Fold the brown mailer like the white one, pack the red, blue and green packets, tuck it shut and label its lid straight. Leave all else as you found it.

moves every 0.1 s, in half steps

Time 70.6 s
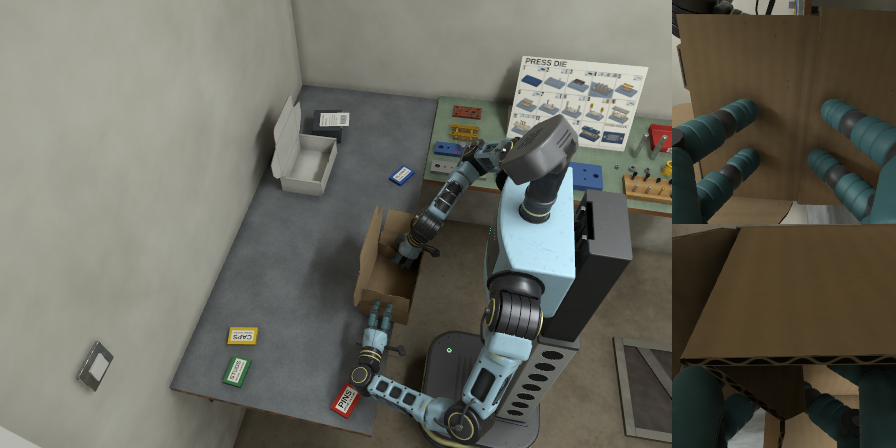C553 R528864481466593509472499404000t519498629i519512629m481504628r481489631e593807537 L513847427528504596499600496047t519535631i519472630m481472630r481528630e557815339

Lt500518501
Lt500502499m500494500
L499500502498500499500t500493499m500496500
Lt500491500
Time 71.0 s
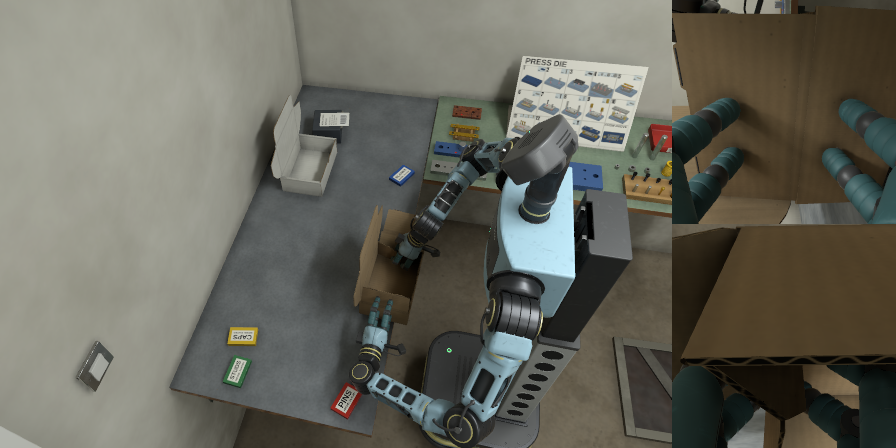C553 R528864481466594509472499404000t519498629i519512629m481504628r481489631e593807537 L513847427528508596497600492058t519540631i519465631m481464631r481535631e557813336

Lt500494500m500499500
R499500502500500500500 Lm500501500
hold
hold
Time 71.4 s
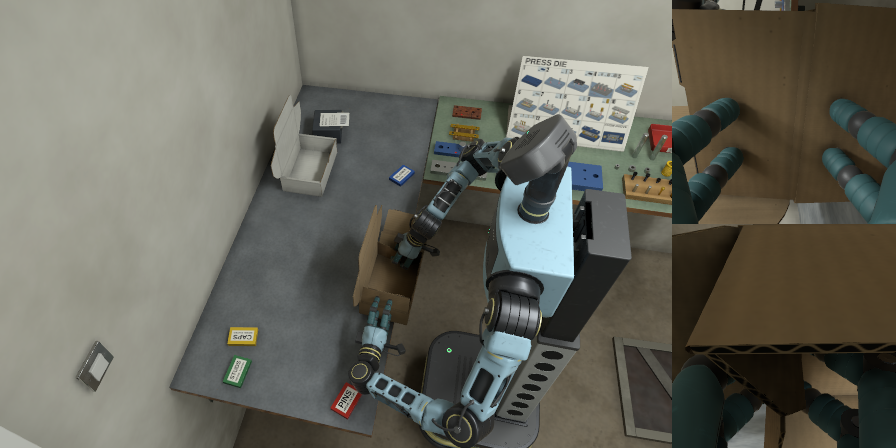C553 R528864481467594509472499404000t520498630i519513630m481504628r481489631e593807537 L512847427528508596498600492055t519536631i519465631m481464631r481535631e556813336

Rt499501497m500493495
Rm500490493
Rm500487492 Li500499500
R501504498i500490496m500484491r500514494 L502500501496500502500
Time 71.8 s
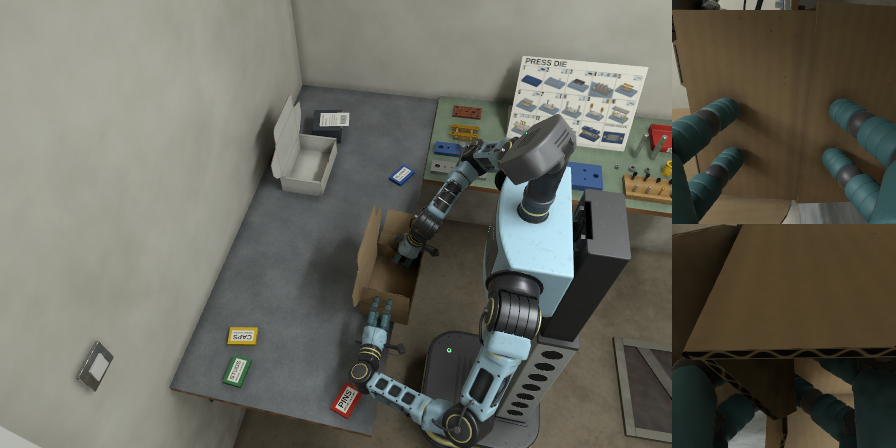C553 R528864481466594509472499404000t519494629i519509629m481505628r481490630e593807537 L512847427528508596498600492055t519536631i519464631m481465631r481535631e557813336

R503514499502500504500t500505497 L505500503485500505500
R504524500504500505500m500484491 L506498506470500510500i500501500
R504524500 L506498509460500511500i500501500
Rt500504498m500492496 L505500510457500513500
